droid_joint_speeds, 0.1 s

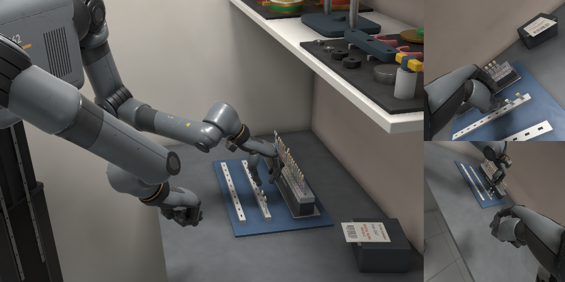R joints 92 47 -120 103 -118 9 -145, 442 -18 158, 1 0 -100, 46 89 0, 0, tips 36 77 95, 30 110 121, 6 41 65, -13 37 59. L joints -6 19 -13 101 -15 -66 57, 514 340 105, 4 2 -100, -81 -58 -5, 24, tips 24 -29 124, 25 -64 125, 6 -76 125, -15 -76 121. Torso joints 877. Base. Camera 890 -783 804, -38 81 -44, 91 41 -4

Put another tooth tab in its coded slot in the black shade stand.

[0.00, 0.00, 0.00, 0.00, 0.00, 0.00, 0.00, 1.00, 0.000, 0.000, 0.000, 0.000, 0.000, 0.000, 0.000, 0.000, 0.000, 0.000, 0.000, 0.000, -0.01, -0.01, -0.02, -0.02, -0.02, 0.01, 0.02, 0.74, 0.000, 0.000, 0.000, 0.000, 0.000, 0.000, 0.000, 0.000, 0.000, 0.000, 0.000, 0.000, 0.000, 0.000, 0.000, 0.00]
